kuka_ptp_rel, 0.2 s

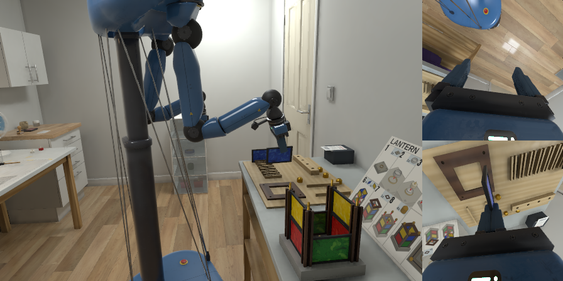R joints 27 -4 121 13 -103 -3, 427 -333 184, 32 10 -94, 29 94 19, 5. L joints 9 -25 134 0 -109 -9, 271 244 148, 0 0 -100, 0 100 0, 94. Torso joints 833. Base. Camera -248 -1283 512, 34 91 -24, 93 -36 -5

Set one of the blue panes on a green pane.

R: PTP_REL {A1 7.46, A2 1.81, A3 1.29, A4 1.19, A5 -3.68, A6 -6.58}
R: GRIP(0.1)
L: PTP_REL {A1 -0.10, A2 -0.01, A3 0.03, A4 -0.02, A5 -0.01, A6 0.09}
